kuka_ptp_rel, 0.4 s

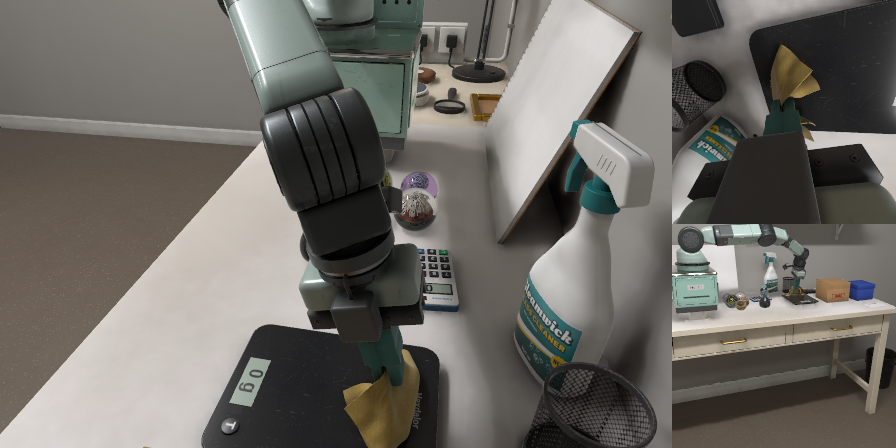R joints 5 82 47 50 -39 58 26, 639 158 74, 0 25 -97, 1 -97 -25, 3. Camera 933 180 425, -82 -19 -54, -22 98 -2

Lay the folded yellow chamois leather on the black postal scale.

PTP_REL {A1 3.31, A2 -0.48, A3 1.11, A4 4.99, A5 0.08, A6 -3.02, A7 4.44}
GRIP(5.9)
